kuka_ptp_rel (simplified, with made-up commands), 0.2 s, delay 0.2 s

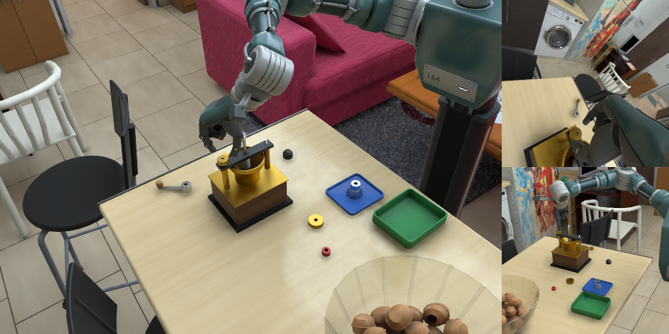R joints 111 33 -107 87 73 -100 111, 621 -187 196, 0 0 -100, 47 -88 0, 21, tips 15 22 124, 15 72 125, 6 44 74, -10 40 66, -21 39 60. Torso joints 679. Camera 1013 424 796, -45 -59 -67, -76 65 -7

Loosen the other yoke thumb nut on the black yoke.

PTP_REL {A1 -0.46, A2 0.14, A3 -0.12, A4 0.06, A5 -0.36, A6 0.36, A7 0.16}
GRIP(18.9)
SET_thumb({thumb_x 0.3, thumb_y -2.8, thumb_z 0.7})
SET_index({index_x 0.3, index_y 2.8, index_z 0.7})
SET_middle({middle_x 0.0, middle_y 0.9, middle_z 0.5})
SET_ring({ring_x 0.0, ring_y -1.0, ring_z 0.6})
